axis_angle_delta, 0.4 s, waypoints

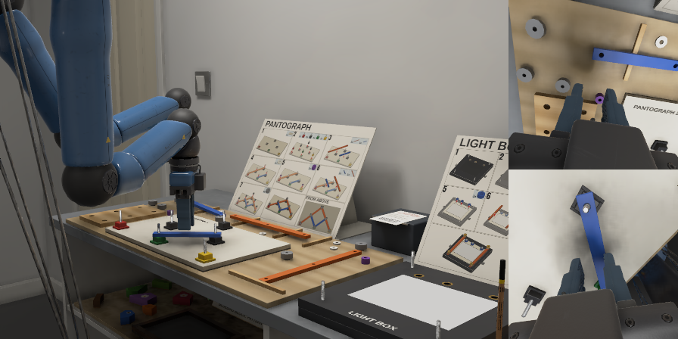R 355 -100 899, 0 0 -100, -73 -68 0, 28. L 554 216 934, 0 0 -100, -1 -100 0, 28. Base. Camera -429 -1256 1248, 64 75 -16, 76 -65 -1

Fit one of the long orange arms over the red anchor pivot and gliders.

right position: 13.1 -1.1 -0.5; rotation: -0.01 0.00 -1.00 24.3
left position: 0.0 0.0 0.0
base: 0.0 0.0 0.0
